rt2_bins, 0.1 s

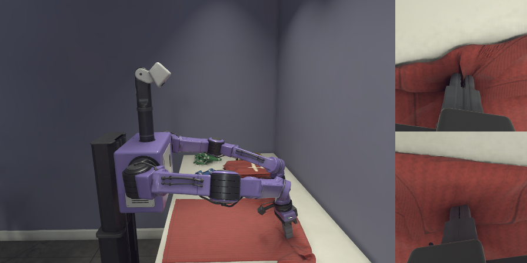R 618 -108 818, 20 3 -98, 17 -98 0, 0. L 667 118 819, 21 -12 -97, -50 -87 0, 4. Base. Camera 296 -1053 1456, -3 98 -21, 100 3 -3

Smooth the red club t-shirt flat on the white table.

0 129 128 134 128 128 128 242 129 127 132 128 128 130 251 128 128 128
